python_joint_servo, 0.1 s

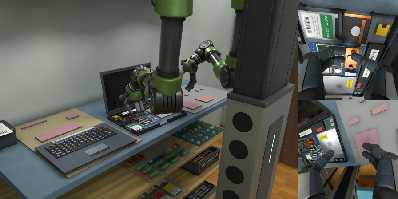R joints 38 -5 110 61 -112 85, 411 -313 970, 19 25 -95, -24 -92 -30, 70, tips 0 -44 146, 12 43 147, -12 43 147. L joints -35 1 92 -22 -59 -145, 474 -7 877, 0 0 -100, 100 -8 0, 12, tips 0 15 130, 12 -13 130, -12 -14 131. Torso joints 748. Base. Camera -419 865 1441, 63 -69 -36, -74 -68 2
right.servo_j([0.670, -0.095, 1.916, 1.056, -1.959, 1.486])
right.gripper.move(0.070)
right.move_thumb(0.000, -0.044, 0.146)
right.move_index(0.012, 0.043, 0.147)
right.move_middle(-0.012, 0.043, 0.147)
left.servo_j([-0.603, 0.021, 1.614, -0.383, -1.036, -2.522])
left.gripper.move(0.012)
left.move_thumb(0.000, 0.015, 0.130)
left.move_index(0.012, -0.013, 0.130)
left.move_middle(-0.012, -0.014, 0.131)
torso.move(0.748)
base.move(0.000, 0.000, 0.000)

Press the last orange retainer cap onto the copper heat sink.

left.servo_j([-0.604, 0.022, 1.594, -0.388, -1.020, -2.513])
left.move_index(0.012, -0.013, 0.131)
